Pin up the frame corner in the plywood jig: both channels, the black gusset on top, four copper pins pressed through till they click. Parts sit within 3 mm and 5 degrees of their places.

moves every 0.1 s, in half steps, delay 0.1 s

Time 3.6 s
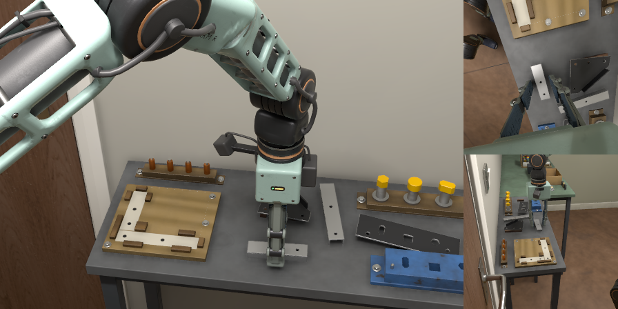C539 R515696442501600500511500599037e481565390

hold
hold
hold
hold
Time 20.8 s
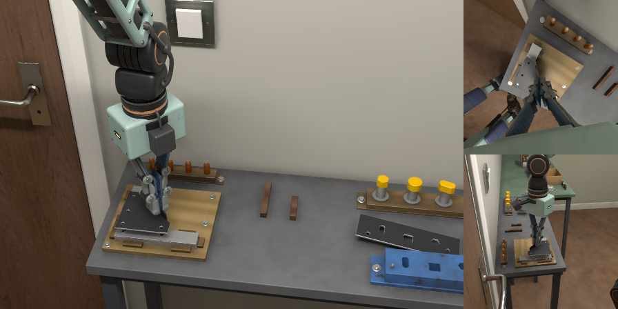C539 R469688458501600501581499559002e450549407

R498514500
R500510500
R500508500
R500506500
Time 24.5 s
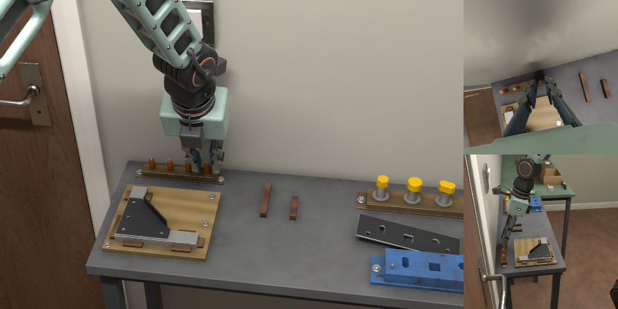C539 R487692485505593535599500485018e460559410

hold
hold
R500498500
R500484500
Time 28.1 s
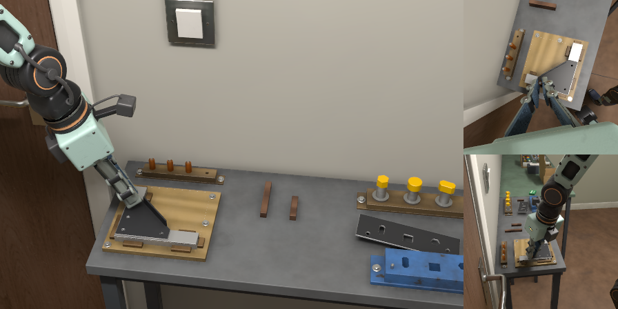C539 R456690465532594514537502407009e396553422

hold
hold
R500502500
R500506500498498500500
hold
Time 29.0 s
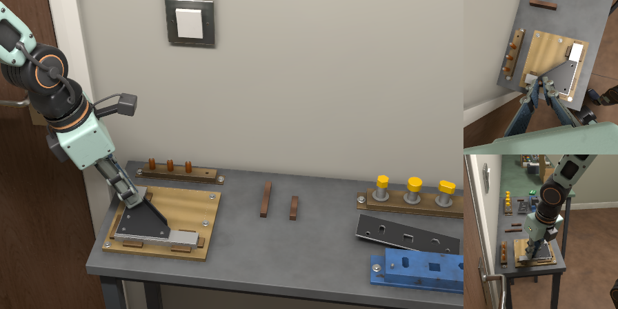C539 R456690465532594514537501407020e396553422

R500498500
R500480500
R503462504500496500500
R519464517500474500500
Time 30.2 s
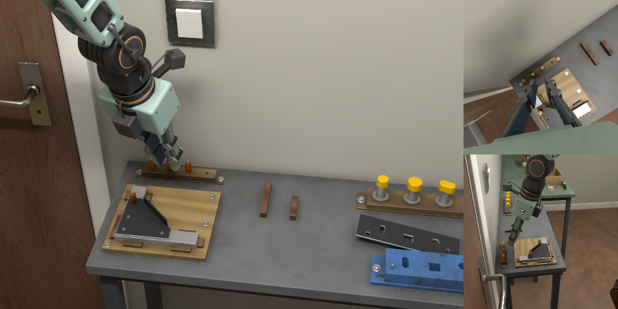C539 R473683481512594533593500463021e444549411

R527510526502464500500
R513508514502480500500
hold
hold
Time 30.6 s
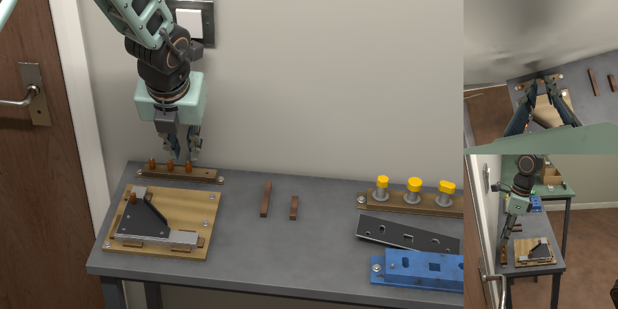C539 R478684486505593536599501485021e454553409

R500502500
R502504500
R502514500
R504524499
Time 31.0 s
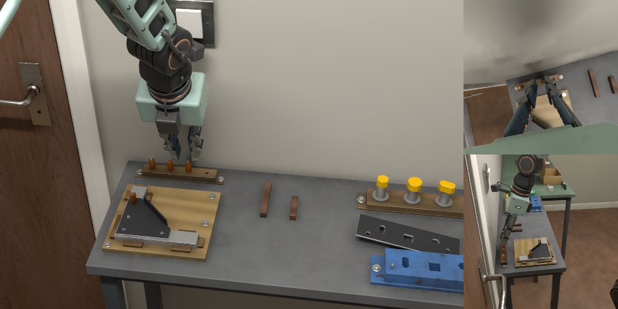C539 R479685486505593536599501485021e454554409

R504528499500500498500
R502524498
R498520498
R500514500
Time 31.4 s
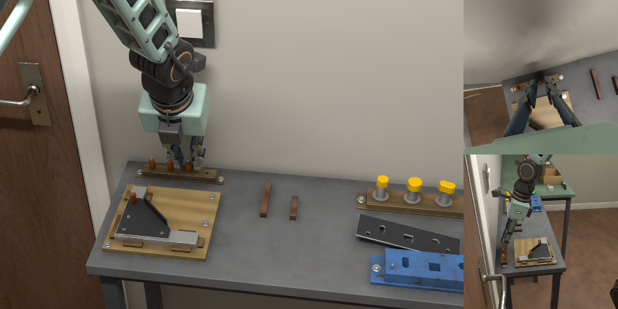C539 R479691486505593536599500485021e456557412

hold
R500502500
R500500500500500500479
hold
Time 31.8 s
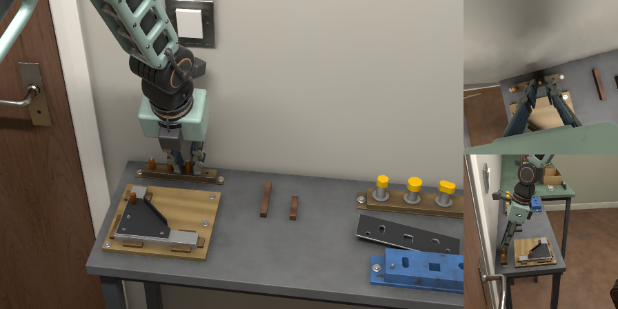C539 R479692486506593536599500485021e456557412

hold
hold
R500498500
R500484500
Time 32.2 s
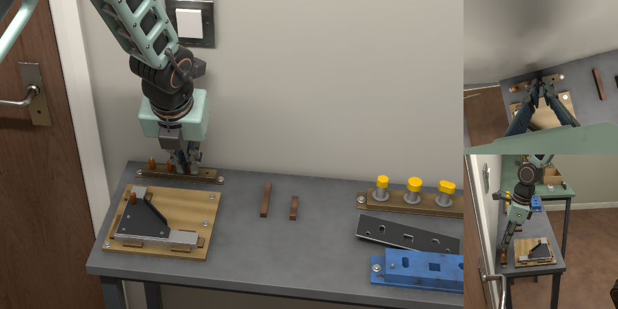C539 R479692486506593536599500485009e456557412

R499470496
R495458483
R491456463
R488464437
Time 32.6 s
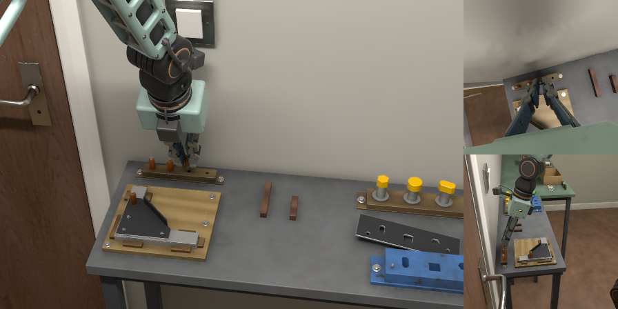C539 R478685483506593536599500485009e454550407

R482478416
R478490404500500502500
R478498402
R481504408
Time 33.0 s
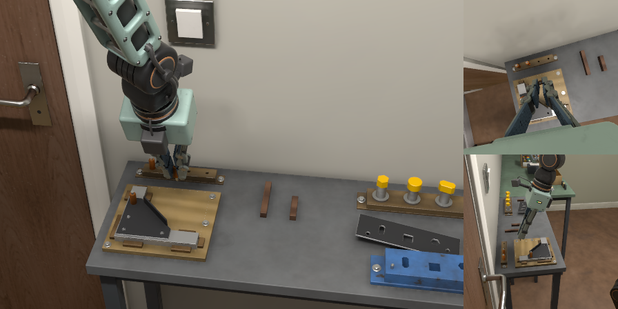C539 R474681461506593536599500485009e455541393

R482508416
R486514437
R491518463
R495514483
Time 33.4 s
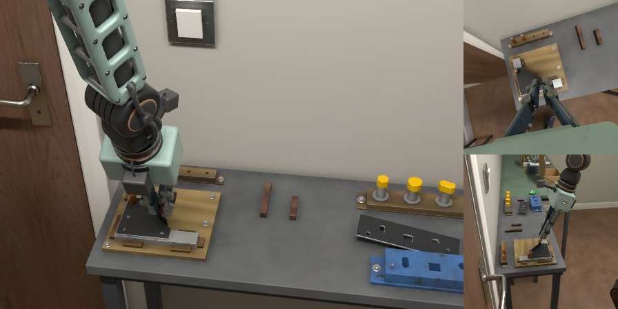C539 R471683448506593536599500485009e458540386

R499504494
hold
hold
R502510500500500498500
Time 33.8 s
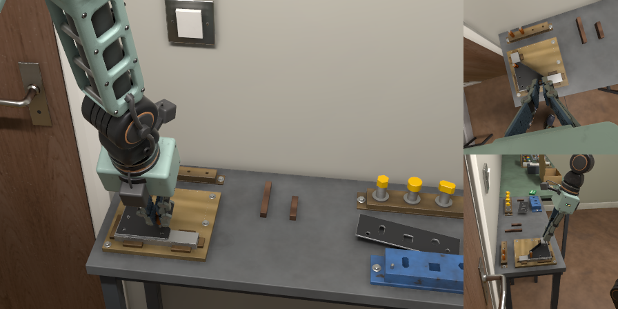C539 R470684447505593536599500485009e458540386

R502520500
R500520500500500498500
R500516500
R500512498
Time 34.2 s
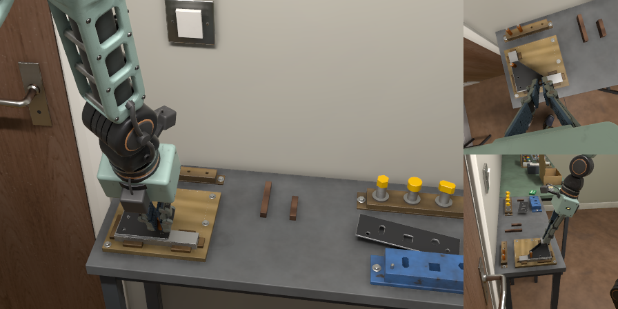C539 R471688447506593536599499485009e460542389

R500512498
R500516498
R500520498
hold
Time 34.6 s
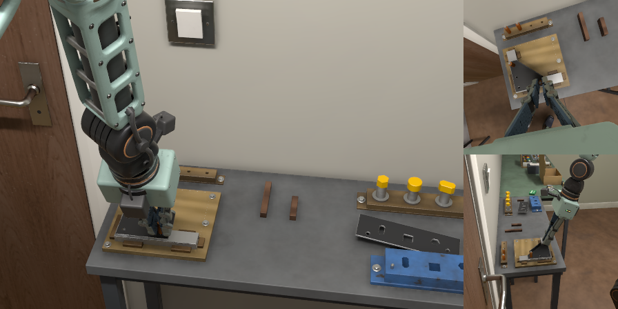C539 R470689446507593536599498485009e461544390

R500512498
hold
hold
R500502498
R500496500
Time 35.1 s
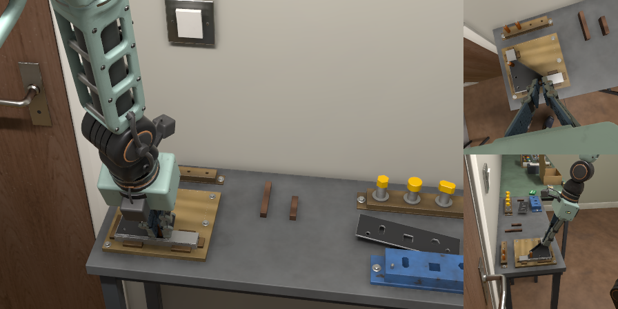C539 R471690446507593536599498485009e461544390

hold
R500496500
hold
hold
R502500500
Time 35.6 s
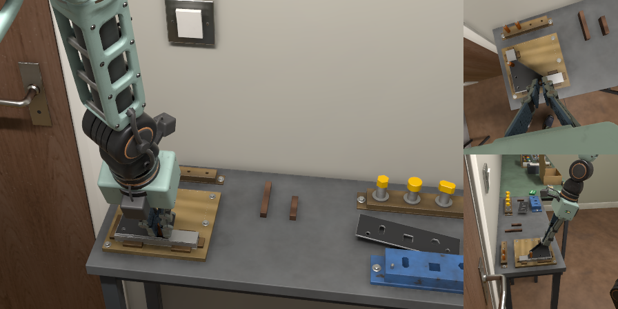C539 R471690447507593536599499485009e460544390

R502502500
R500502500
R500500500502500500511
hold
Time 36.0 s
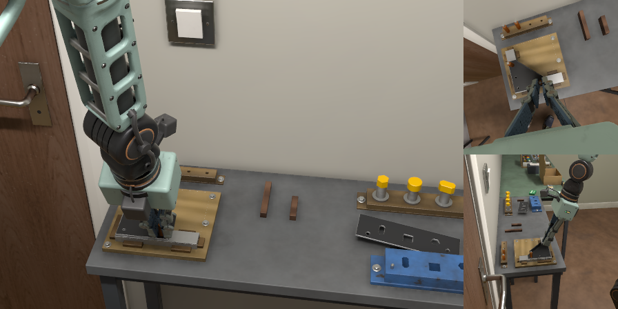C539 R471690447507593536599499485011e461544390

hold
hold
R498496500
R499476504
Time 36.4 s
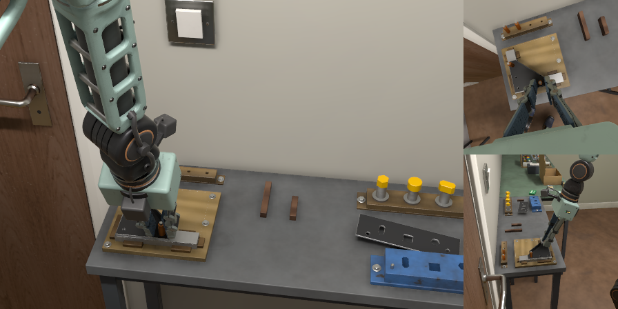C539 R471690447507593536599499485021e461544390

R500458512
R502464546
R501478585
R501492606498500502500
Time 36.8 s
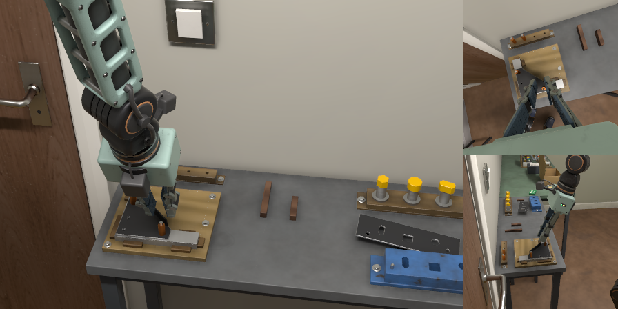C539 R471683457507593536599499485021e455541392

R502498609
R503502605
R500504600e471534564
R500508575
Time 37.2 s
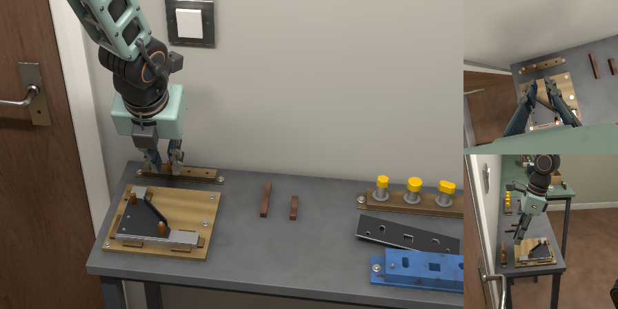C539 R471683480505593536599500485021e449547407

R501512551
R502508524
hold
hold
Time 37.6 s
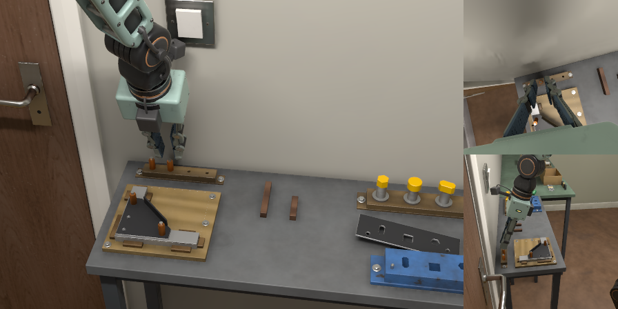C539 R471684487505593536599500485021e448551412

hold
R500514500
R498526500
R498530500
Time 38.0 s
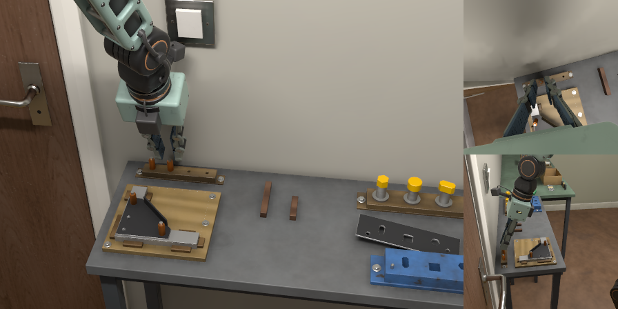C539 R471687487505593536599500485021e449553413

R500526500500498500500
R500520498
R500512500
R500506500
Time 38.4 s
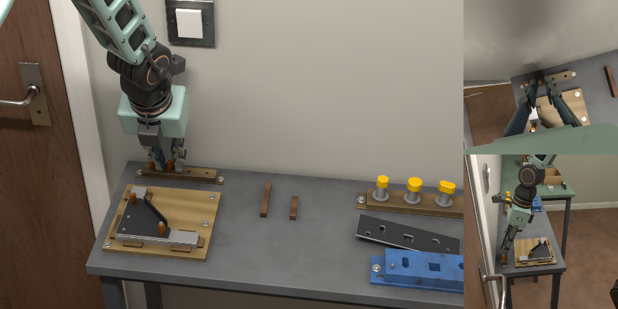C539 R471691487505593536599500486021e450556414

hold
hold
R500500500500500500479
hold
hold
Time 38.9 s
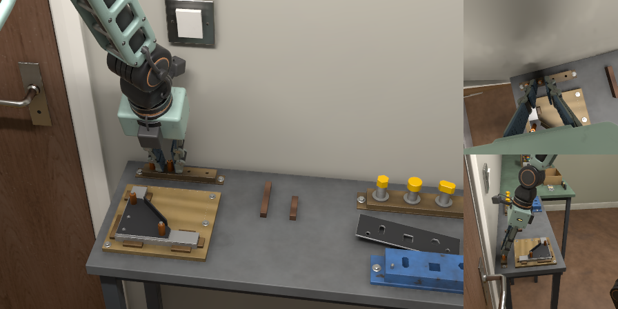C539 R471692487505593536599500486016e450556414

hold
R500498500
R500486500
R500470498
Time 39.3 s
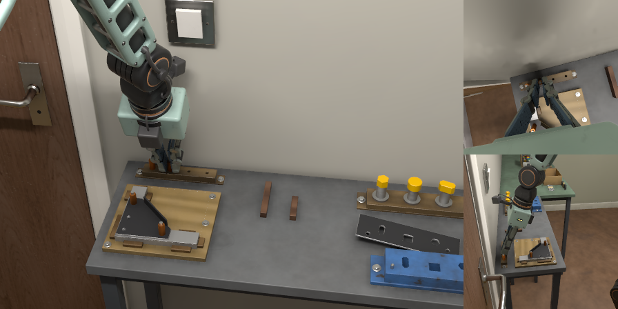C539 R471691487505593536599500486009e450555414

R496456489
R491450473
R480454449
R469462430
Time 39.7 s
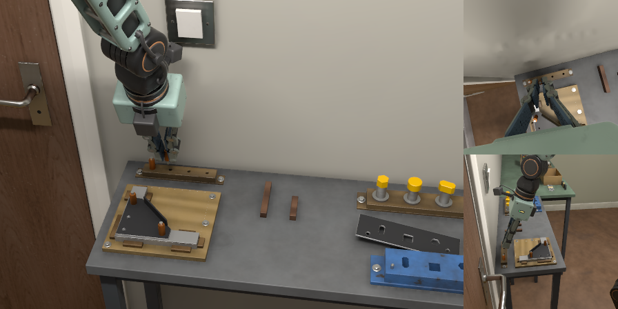C539 R470682483505593536599500486009e447546406

R461478420
R460494416
R461510420
R465520429
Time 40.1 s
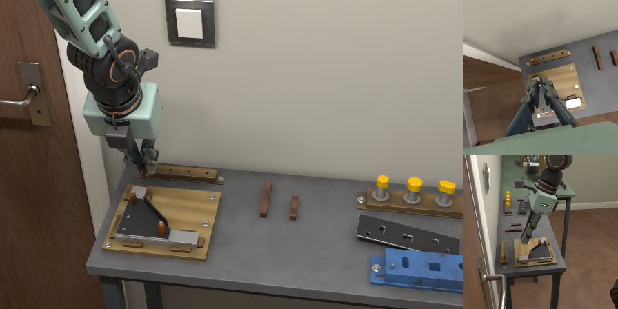C539 R461678465506593536599499486009e445538396

R477528453
R487530476
R495520493
hold
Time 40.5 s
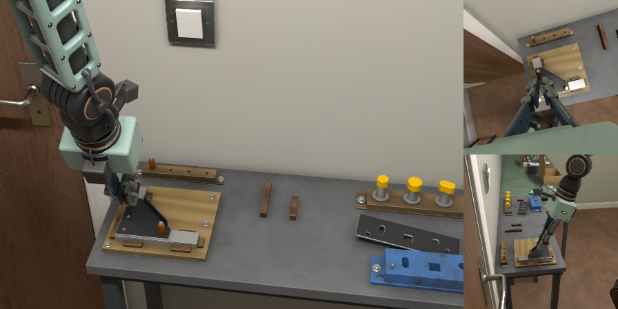C539 R457684456505593536599500486009e448539396

hold
R500510498498502500500
R500518498
R500518500
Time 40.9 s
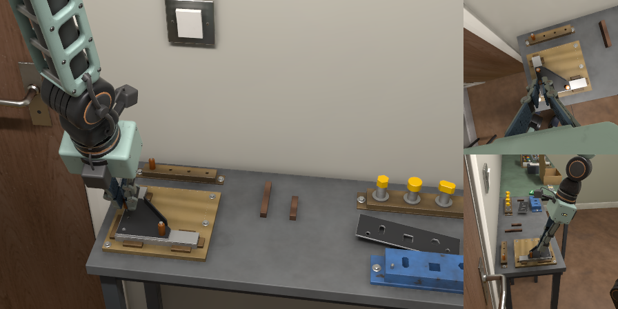C539 R456686456505593535599500485009e448540398

R500514500500500498500
R500514500
R500512500
R500516498
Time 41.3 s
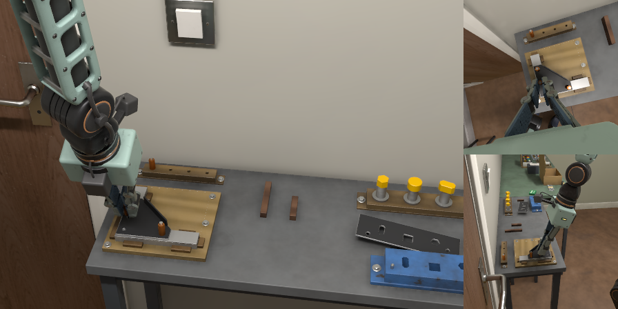C539 R456688456506593535599499485009e448542400

R499520496
hold
hold
R497510496
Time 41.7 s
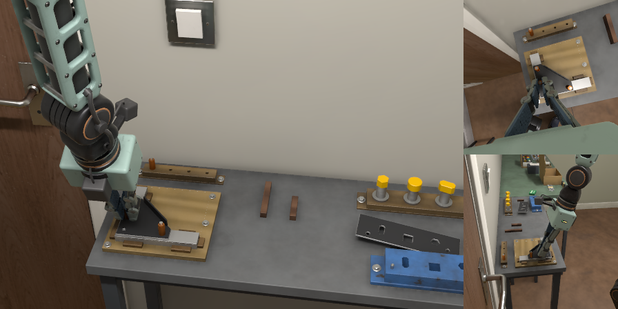C539 R457690456506593536599499485010e450543401

hold
R499508496
R500502498
R500496500
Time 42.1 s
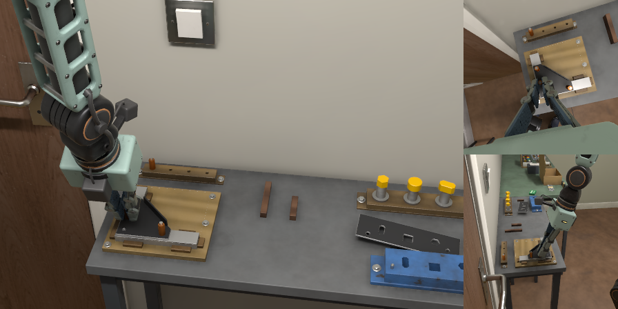C539 R456690456506593536599499485009e449543401

hold
R500496502
hold
hold
R500502500502500500500
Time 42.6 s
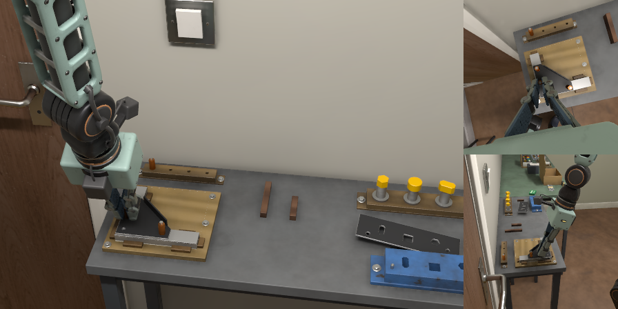C539 R456690456506594535599499485009e449543401

R500504500
hold
R500500500500500502511
hold
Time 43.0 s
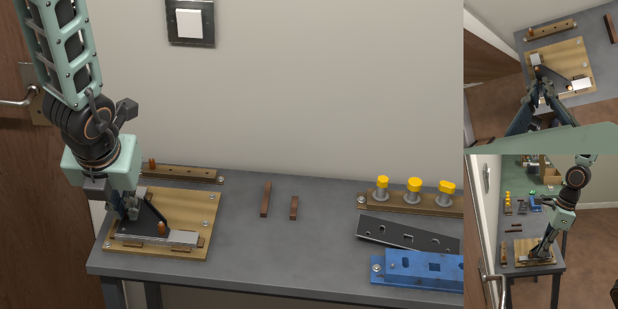C539 R456690456506593536599499485009e450543401

R502500500500500500500
R500500500
R500496500
R500480500
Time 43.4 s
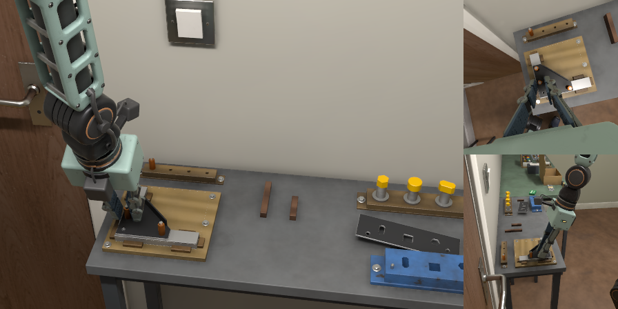C539 R457690456506593536599500485021e450543400

R501462506
R506458533
R514466567
R518482586
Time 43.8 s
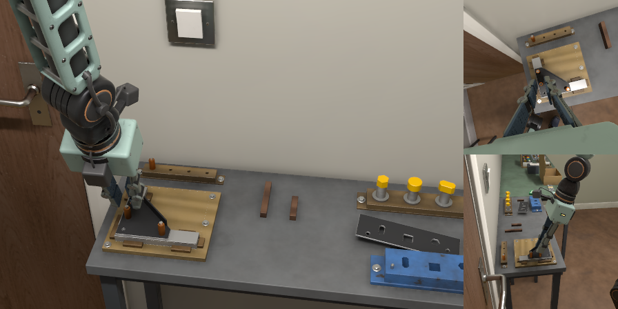C539 R458682461506593536599500485021e444539399

R519494594
R519504592
R517510582
R511514561502500500500
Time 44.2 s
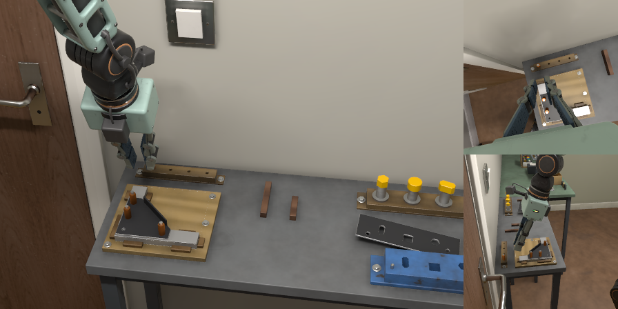C539 R462681481505593535599500485021e442546410

R507518537
R505512517
hold
hold
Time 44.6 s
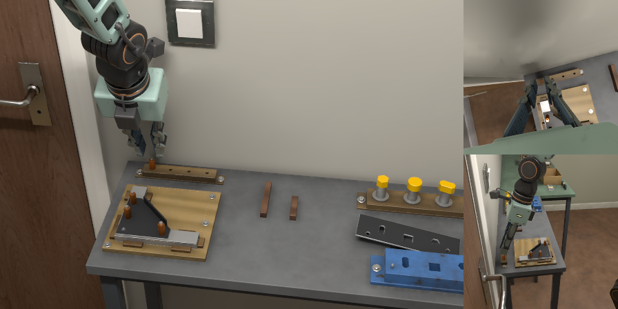C539 R463684488505593536599500485021e442550413

hold
R498514500
R498526500
R498530500
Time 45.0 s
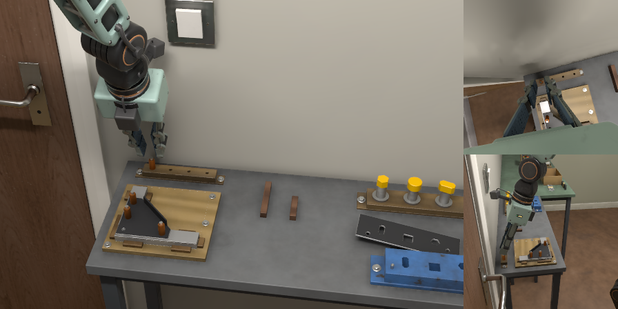C539 R463687488505593536599500485021e443551415

R500526500
R500520500
R500514500
R500506500
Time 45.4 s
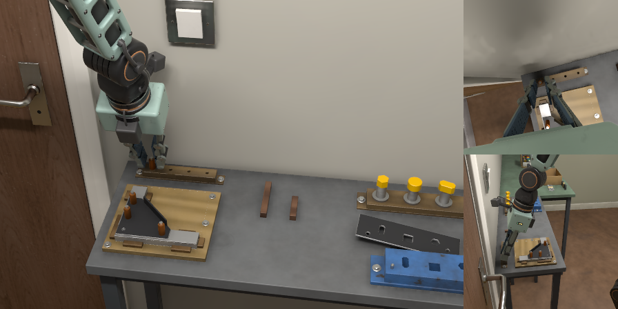C539 R463691488505593536599500485021e445554417

R500502500
hold
R500500500500500500479
hold
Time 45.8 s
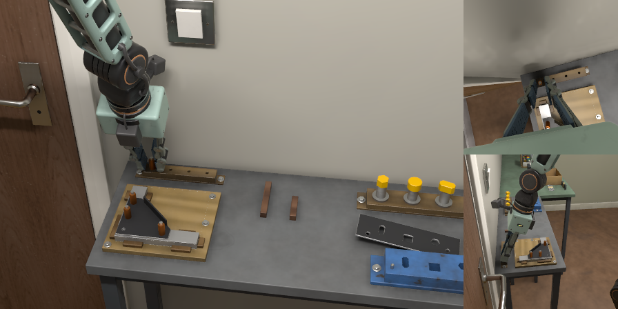C539 R463692488505593536599500485018e445555417

hold
hold
hold
hold
R500490500
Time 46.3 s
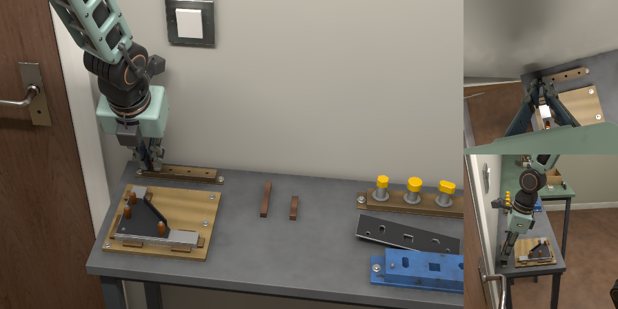C539 R463692488505593536599500485009e445555417

R500474500
R499456492
R496442478
R491440453
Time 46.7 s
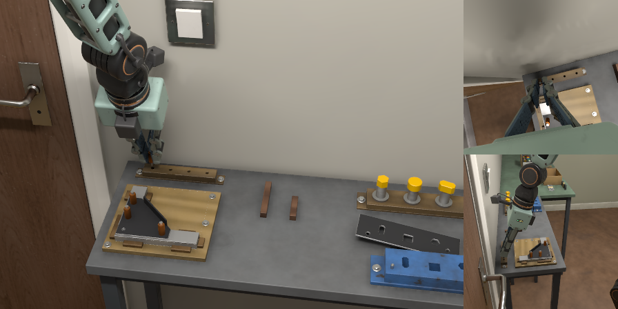C539 R463685487505593536599500485009e442548412

R484454424
R480474404
R481490396
R481506396
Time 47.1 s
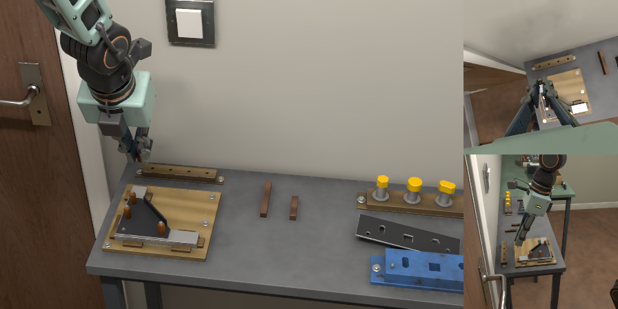C539 R459676466506593537599499485009e442537397

R480520402
R484530424
R492536457
R496532480
